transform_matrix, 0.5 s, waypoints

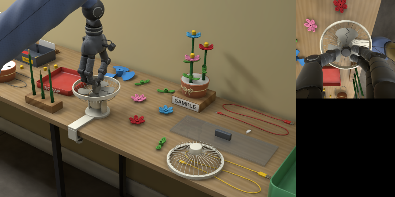R 471 -580 149, 0 1 -100, -89 46 0, 30, tips 0 -27 176, 15 26 178, -15 26 178. Base. Camera -1004 -922 903, 87 9 -49, 11 -99 1
matrix: -0.458 -0.889 0.002 0.471 -0.889 0.458 0.006 -0.580 -0.006 0.001 -1.000 0.149; gripper: 0.030; thumb: 0.000 -0.027 0.176; index: 0.015 0.026 0.178; middle: -0.015 0.026 0.178
base: 0.000 0.000 0.000

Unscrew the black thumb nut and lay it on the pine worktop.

matrix: -0.990 -0.141 -0.002 0.469 -0.141 0.990 0.006 -0.582 0.001 0.006 -1.000 0.149; gripper: 0.031; thumb: 0.000 -0.027 0.177
